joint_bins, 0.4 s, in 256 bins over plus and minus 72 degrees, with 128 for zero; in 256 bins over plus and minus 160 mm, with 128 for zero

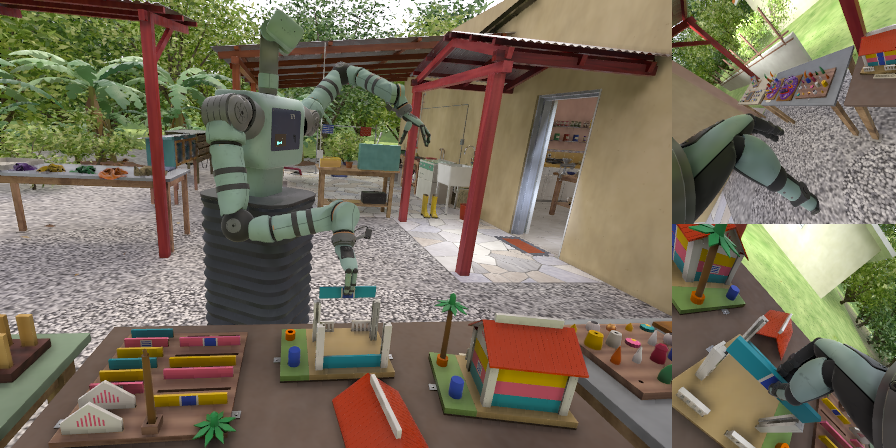R joints 11 12 -19 101 20 -123 119, 419 -260 869, 0 0 -100, 49 -87 0, 2, tips 13 31 104, 18 45 105, 4 45 105. L joints -12 135 11 114 117 -42 49, 435 355 1231, 0 0 -100, -100 0 0, 81, tips 13 10 103, 18 -89 104, 3 -90 105. Torso joints 367. Base. Camera 679 -1042 1280, -35 90 -27, 92 38 6

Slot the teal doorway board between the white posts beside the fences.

129 128 126 123 125 131 130 0 128 128 128 128 128 128 128 128 128 128 128 128 128 128 128 128 255 128 128 128 128 128 128 128 128 128 128 128 128 128
